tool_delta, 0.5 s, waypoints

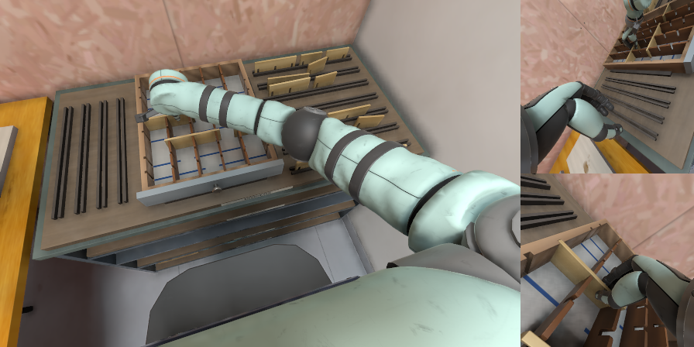R -219 521 444, -4 100 2, -32 -3 95, 1, tips 14 32 104, 18 45 105, 3 45 105. L -469 361 159, 0 100 0, -16 0 -99, 25, tips 13 -20 104, 18 -58 105, 3 -58 105. Base. Camera 588, 3 89 45, 100 -4 0

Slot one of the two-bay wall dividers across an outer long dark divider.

R500500487500500500507t500496500i500504500m500504500 L500499500500500500501t500500500i500500500m500500500 B500500500
